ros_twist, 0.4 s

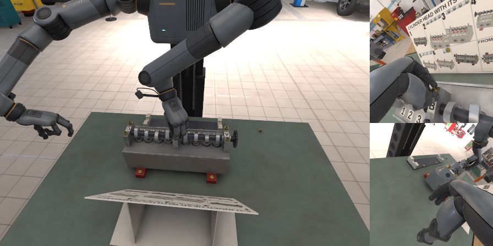R 474 -460 185, 1 0 -100, -34 94 0, 72, tips 17 2 124, 28 91 125, 6 91 125, -13 40 67. L 447 -1 193, 0 1 -100, -77 -64 -1, 5, tips 18 -35 123, 25 -60 125, 6 -54 123, -13 -40 60. Base. Camera 912 87 704, -72 -8 -69, -9 100 -2

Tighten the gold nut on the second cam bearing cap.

right_twist: {linear: {x: 0.000, y: 0.000, z: 0.000}, angular: {x: 0.00, y: 0.00, z: 0.00}}
right_gripper: {position: 0.072}
right_thumb: {thumb_x: 0.000, thumb_y: 0.000, thumb_z: 0.000}
right_index: {index_x: 0.000, index_y: 0.000, index_z: 0.000}
right_middle: {middle_x: 0.000, middle_y: 0.000, middle_z: 0.000}
right_ring: {ring_x: 0.000, ring_y: 0.000, ring_z: 0.000}
left_twist: {linear: {x: -0.001, y: 0.000, z: 0.001}, angular: {x: 0.00, y: 0.01, z: 0.05}}
left_gripper: {position: 0.015}
left_thumb: {thumb_x: -0.001, thumb_y: 0.016, thumb_z: 0.001}
left_index: {index_x: 0.000, index_y: -0.014, index_z: 0.000}
left_middle: {middle_x: 0.000, middle_y: -0.021, middle_z: 0.001}
left_ring: {ring_x: 0.000, ring_y: 0.000, ring_z: 0.000}
cmd_vel: {linear: {x: 0.000, y: 0.000}, angular: {z: 0.000}}
